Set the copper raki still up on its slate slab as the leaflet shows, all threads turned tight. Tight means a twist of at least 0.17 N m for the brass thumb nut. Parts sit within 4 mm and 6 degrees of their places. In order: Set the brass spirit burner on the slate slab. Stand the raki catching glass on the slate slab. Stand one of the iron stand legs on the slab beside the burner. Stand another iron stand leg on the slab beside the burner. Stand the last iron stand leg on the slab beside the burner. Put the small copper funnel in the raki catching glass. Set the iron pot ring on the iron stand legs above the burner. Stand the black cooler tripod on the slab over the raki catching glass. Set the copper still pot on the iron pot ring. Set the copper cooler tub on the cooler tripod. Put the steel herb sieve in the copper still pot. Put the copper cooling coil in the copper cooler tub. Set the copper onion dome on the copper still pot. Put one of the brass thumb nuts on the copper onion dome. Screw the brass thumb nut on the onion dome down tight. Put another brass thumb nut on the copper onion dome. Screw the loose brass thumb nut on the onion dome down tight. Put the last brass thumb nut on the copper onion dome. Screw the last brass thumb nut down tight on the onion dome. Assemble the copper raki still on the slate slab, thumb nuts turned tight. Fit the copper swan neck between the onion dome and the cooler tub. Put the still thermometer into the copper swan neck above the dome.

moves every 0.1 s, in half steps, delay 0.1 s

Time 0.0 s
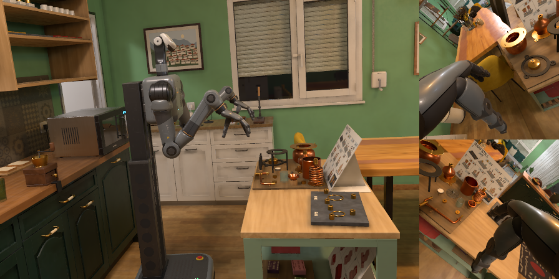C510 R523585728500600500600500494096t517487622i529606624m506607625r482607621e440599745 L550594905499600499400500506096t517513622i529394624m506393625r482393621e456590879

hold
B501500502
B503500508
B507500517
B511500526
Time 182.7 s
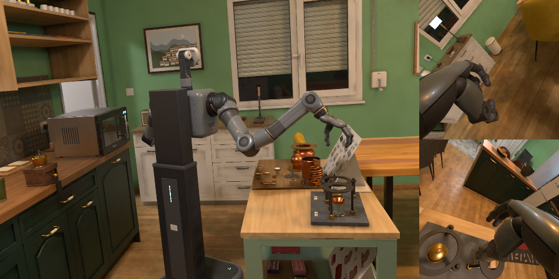C510 R627592662501600499587499451066t517506623i527588624m506588625r484588621e534593695 L460595925500600499436499423017t517477608i526431609m506456575r487460566e397603856

R513520610502494499500
R513520610500494500500
R512520608499494498500
R512522608500494500500
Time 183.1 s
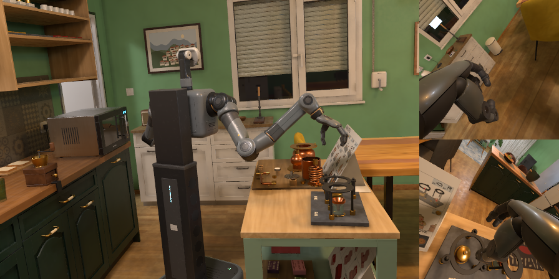C510 R630596686502600499589498455066t517506623i527588624m506588625r484588621e534600702 L460595925500600499436499423017t517477608i526431609m506456575r487460567e397603856

R512520608500494500500
R515520610502494499500
R515520610501494497500
R512520608499494498500
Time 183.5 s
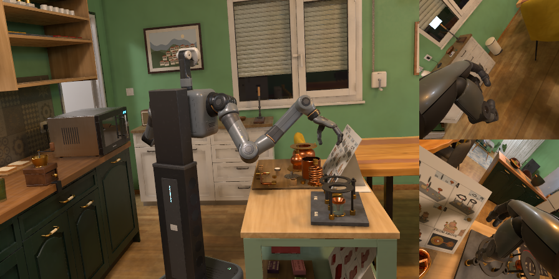C510 R633601710503600499591497459066t517506623i527588624m506588625r484588621e536604709 L460595925500600499436499423017t517477608i526431609m506456575r487460567e397603856

R512520608500494500500e519510527
R512520608500494500500e523508528
R512520608e525508533
R513520610501494497500e526506537
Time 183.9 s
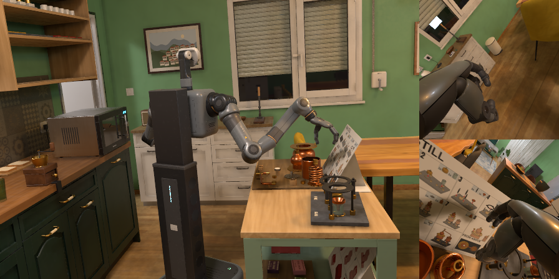C510 R636605734504600498592496462066t517506623i527588624m506588625r484588621e540607715 L460596925500600499436499423017t517477608i526431609m506456575r487460567e397603856

R515520610501494497500
R512520608500494500500
R512520608500494500500
R512520608501494497500
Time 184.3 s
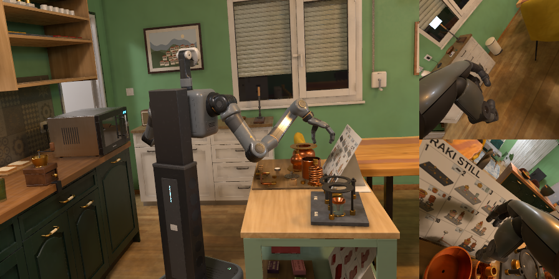C510 R638609757504600497594495466066t517506623i527588624m506588625r484588621e546608724 L460595925500600499436499423017t517477608i526431609m506456575r487460567e397603856

R513520610501494497500
R513520610501494497500
R513520610499494498500e531494555
R512520608500494500500e529490555
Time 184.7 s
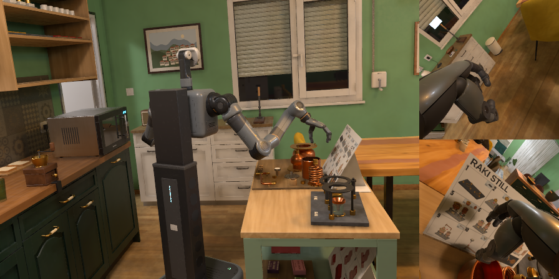C510 R641614781506600498595493470066t517506623i527588624m506588625r484588621e553608736 L460595925500600499436499423017t517477608i526431609m506456575r487460567e397603856

R512520608502494499500e526490561
R512520608501494497500
R512520608
R511520611501496497500
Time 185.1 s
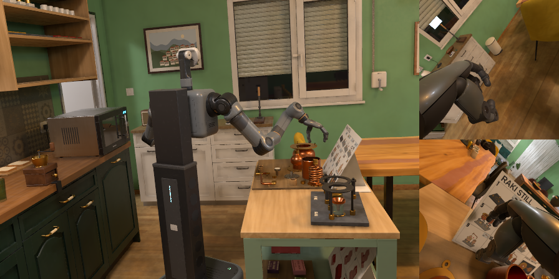C510 R644618804507600497596492474066t517506623i527588624m506588625r484588621e559606749 L460596925500600499436499423017t517477608i526431609m506456575r487460566e397603856

R511520611501494497500
R511520611499492498500
R512520608499494498500
R511520605501494497500
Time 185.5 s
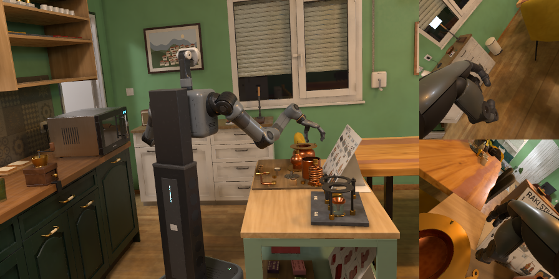C510 R647623828508600497597491478066t517506623i527588624m506588625r484588621e562601766 L460595925500600499436499423017t517477608i526431609m506456575r487460567e397603856

R508516586
R506512564502496499500
R503506533
R502502510
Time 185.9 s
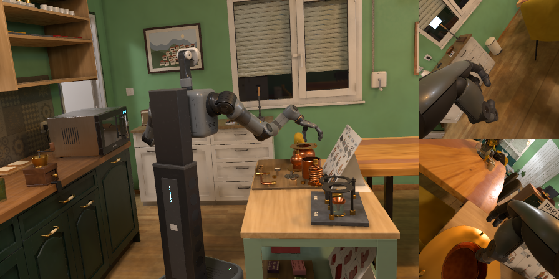C510 R649626845509600497598490481066t517506623i527588624m506588625r484588621e564594781 L460596925500600499436499423017t517477608i526431609m506456575r487460567e397603856

hold
hold
hold
hold
R500522500
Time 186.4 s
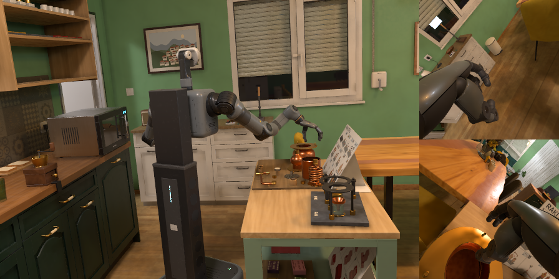C510 R649626846509600498598490481066t517506623i527588624m506588625r484588621e564593782 L460595925500600499436499423017t517477608i526431609m506456575r487460567e397603856

R500546500
R498562501
R500564500
R498562501
